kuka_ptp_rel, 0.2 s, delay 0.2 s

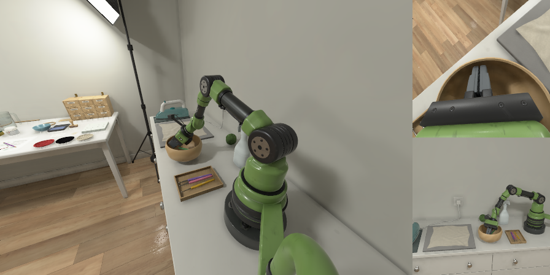R joints 37 65 87 90 39 30, 413 -187 73, 70 16 -69, 22 -98 0, 2. Camera 35 296 433, 33 -81 -48, -92 -38 0

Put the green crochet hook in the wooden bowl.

PTP_REL {A1 0.00, A2 0.44, A3 -0.62, A4 -1.29, A5 -0.01, A6 1.37}
GRIP(16.6)
